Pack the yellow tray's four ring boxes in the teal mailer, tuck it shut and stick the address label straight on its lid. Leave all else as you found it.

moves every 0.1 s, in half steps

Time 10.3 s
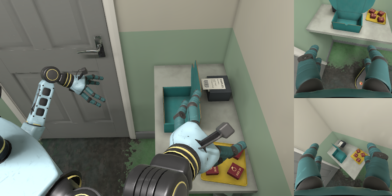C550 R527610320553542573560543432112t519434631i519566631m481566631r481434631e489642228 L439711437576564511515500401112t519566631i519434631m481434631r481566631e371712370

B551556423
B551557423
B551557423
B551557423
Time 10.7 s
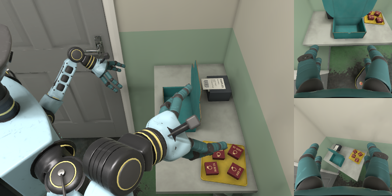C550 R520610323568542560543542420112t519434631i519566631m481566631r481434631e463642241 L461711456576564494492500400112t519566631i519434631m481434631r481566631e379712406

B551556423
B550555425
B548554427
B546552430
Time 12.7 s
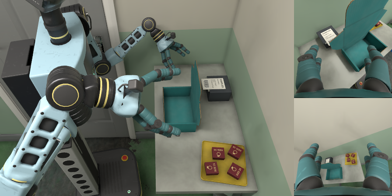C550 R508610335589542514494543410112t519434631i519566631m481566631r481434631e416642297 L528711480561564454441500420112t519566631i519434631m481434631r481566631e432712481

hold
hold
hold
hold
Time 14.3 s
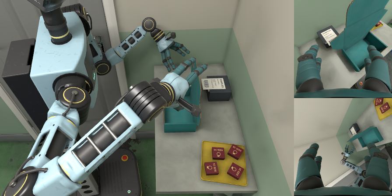C550 R523635371545552573450582473112t519434631i519566631m481566631r481434631e436633294 L529711480562564454441500419112t519566631i519434631m481434631r481566631e432712481

R559628589623542653500e593516502
R567656567619558671500e588534504
R569694546612572687500e582558503
R558742521603586701500e567576508
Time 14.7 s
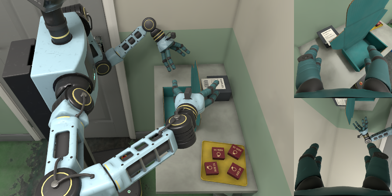C550 R533658384530528591405505530112t519434631i519566631m481566631r481434631e450637295 L529711480561564454441500419112t519566631i519434631m481434631r481566631e432712481

R532786506592596707500
R502792516580592691500e537610514
R488732552569574645500e522644525
R497638582561556588500e498670539
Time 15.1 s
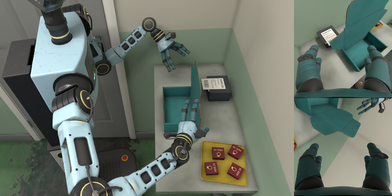C550 R538702388546525585477411539112t519434631i519566631m481566631r481434631e459655297 L529711480561564454441500420112t519566631i519434631m481434631r481566631e432712481

R517558580554552546500
R532518551552558536500
R534510513555570553500
R523512477569580581500e396634583
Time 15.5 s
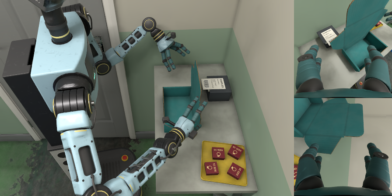C550 R542709398566516574512401510112t519434631i519566631m481566631r481434631e452683306 L529711480561564454441500420112t519566631i519434631m481434631r481566631e432712481

R508516447583588600500e385612587
R492520420589596605500e384588589
R476528395587600600500e386570589
R460536382582602591500e391552587
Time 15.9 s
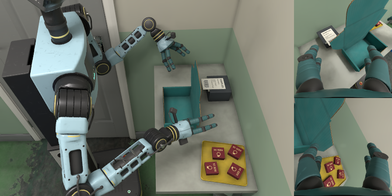C550 R543713387583532546554432450112t519434631i519566631m481566631r481434631e434698319 L529711480561564454441500420112t519566631i519434631m481434631r481566631e432712481

R446544375573600578500e399536584
R435544379564596568500e408524579
R429542388552588556500e422514573
R431536404542578547500e436508561
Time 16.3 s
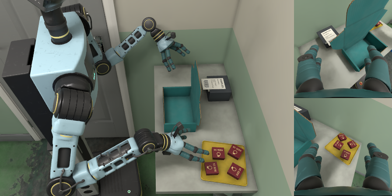C550 R534720367582555518534480408112t519434631i519566631m481566631r481434631e418702331 L529711480561564454441500420112t519566631i519434631m481434631r481566631e432712481

R436530421532564536500e451504551
R449522442523548528500e466502537
R466514463512532516500e478502525
R480506480
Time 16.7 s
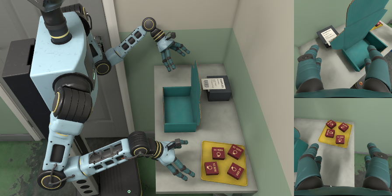C550 R525725355574567504506499400112t519434631i519566631m481566631r481434631e411702337 L529711480561564454441500420112t519566631i519434631m481434631r481566631e432712481

hold
hold
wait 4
R496498500
hold
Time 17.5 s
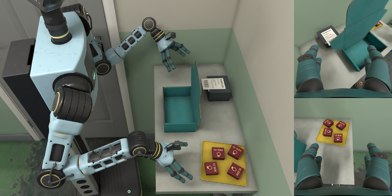C550 R524725354573568502503500400112t519434631i519566631m481566631r481434631e410702338 L529711480561564454441500420112t519566631i519434631m481434631r481566631e432712481

hold
hold
R512508503500500504500t500506500i500494500m500494500r500506500
R529518508501500512500t500512500i500488500m500488500r500512500
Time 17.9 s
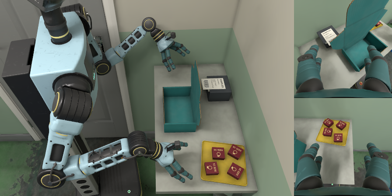C550 R525726355573569502503500400110t519437631i519563631m481563631r481437631e410702338 L528711480561564454441500420112t519566631i519434631m481434631r481566631e432712481

R559536515500500520500t500512500m500488500r500512500
R583550519499500526500t500511500i500489500m500489500r500511500
R601560523500500530500t500511500i500489500m500489500r500511500
R608564524501500533500t500511500i500489500m500489500r500511500
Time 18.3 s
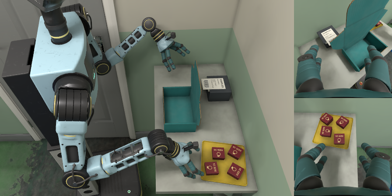C550 R538735358562579502503500400081t519452631i519550632m481550631r481450632e428709340 L529711480561564454441500419112t519566631i519434631m481434631r481566631e432712481

R609562526501500533500t500511500i500489500m500489500r500511500
R602560526499500532500t500504500i500491500m500491500r500509500e648496531
R584548522499500526500t500504500i500496500m500496500r500504500e623488528
R563536515500500520500t500500499i500500499m500500499r500500499e591486521
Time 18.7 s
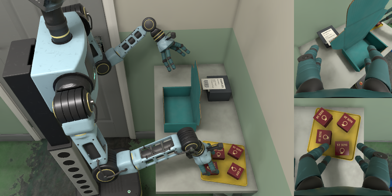C550 R554745362547588501502500400065t519460631i519541631m481541631r481459632e453710345 L529711480561564455441500419112t519566631i519434631m481434631r481566631e432712481

R535520509t500505500i500495500m500495500r500505500
Rt500500499i500500499m500500499r500500499
Rt500504500i500494500m500494500r500506500
R497498501500500500500t500499500i500500499m500501500r500499500
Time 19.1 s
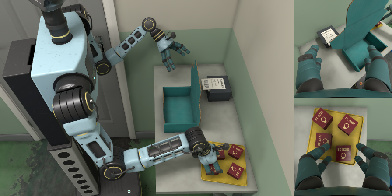C550 R558747363544590501502500400060t519462631i519538631m481538631r481462631e459709346 L529711480561564454441500420112t519566631i519434631m481434631r481566631e432712481

Ri500500501m500501500r500499500
Ri500501500m500501500r500498500
Rr500499500
R500504500
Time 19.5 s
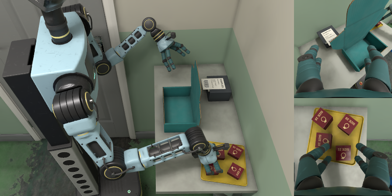C550 R558747363544590501502500400061t519461631i519539631m481539631r481461631e459708346 L529711480561564454441500420112t519566631i519434631m481434631r481566631e432712481

R504514500
R511528500
R515542500
R513546499
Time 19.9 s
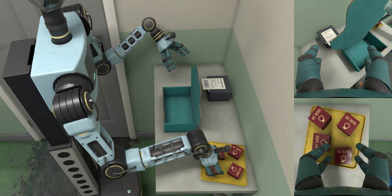C550 R560752363543590501502500400061t519461631i519538631m481539631r481461631e460708347 L529711480561564454441500420112t519566631i519434631m481434631r481566631e432712481

R509542500
R502532501t500505500i500495500m500495500r500505500
R497520501
Rt500505500i500495500m500495500r500505500
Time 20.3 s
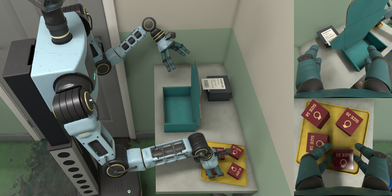C550 R561757363543590501502500400054t519465631i519535631m481535631r481464631e461708348 L529711480561564454441500420112t519566631i519434631m481434631r481566631e432712481

Rt500505500i500495500m500495500r500505500
R498500499t500501500i500498500m500498500r500502500
Rt500505499i500492499m500492499r500508499
Rt500502500i500498500m500497500r500503500
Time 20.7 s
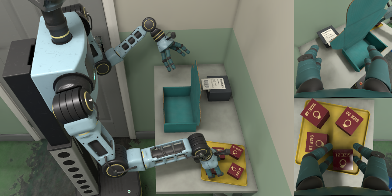C550 R561758363544590501502500400045t519469631i519530631m481532631r481467631e461708349 L529711480561564454441500420112t519566631i519434631m481434631r481566631e432712481

Rt500505499i500493499m500492499r500508499
Rt500500501i500501500m500498500r500502500
Rr500503500
R497496501m500498500
R497482501t500499500m500497500r500504500
R497462503
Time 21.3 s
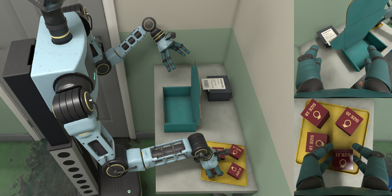C550 R560757363544590501502500400044t519470631i519530631m481533631r481467631e461708348 L529711480561564454441500420112t519566631i519434631m481434631r481566631e432712481

R491432511500502500500m500496500r500505500
R478410525
R455412548500502500500e485506504
R433428567500502500500m500495499r500505499
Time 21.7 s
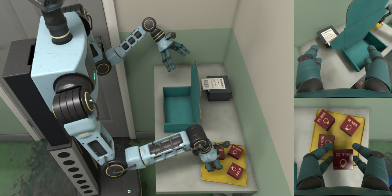C550 R558745366544590501501500400044t519469631i519530631m481533632r481468632e460709349 L529711480561564454441500420112t519566631i519434631m481434631r481566631e432712481

R413446577500502500500m500494499
R403460582r500506499
R401468585m500494499
R406476594501502503500r500506499
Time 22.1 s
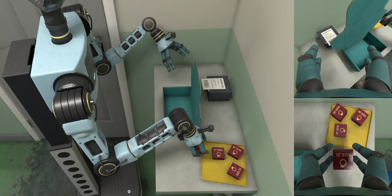C550 R543737379544590500501500400044t519469631i519530631m481532631r481468631e451712351 L529711480561564454441500420112t519566631i519434631m481434631r481566631e432712481

R421482605m500493499e469508541
R436488616r500507499e484506550
R454494624500502500500e500502559
R467498630m500492499e510500570
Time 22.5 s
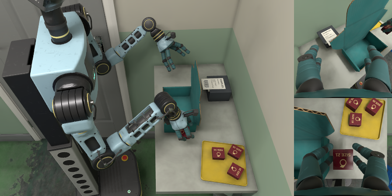C550 R532735397544590500499500400044t519469631i519530631m481532631r481468631e447713359 L529711480561564454441500420112t519566631i519434631m481434631r481566631e432712481

R477500632500502500500e517496575
R478500633r500508498e520492579
R479504631m500492498e518488578
R479510622m500491498e522486564
